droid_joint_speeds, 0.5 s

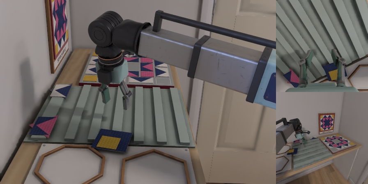R joints -14 96 112 112 -12 -97 -88, 720 119 69, 4 -21 -98, -98 -19 0, 58. Torso joints 546. Base. Camera 141 730 510, 57 -70 -44, -76 -65 4

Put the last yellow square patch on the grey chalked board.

[-0.37, -0.04, -0.038, -0.038, -0.20, 0.08, -0.08, 0.39, 0.000, 0.000, 0.000, 0.000]
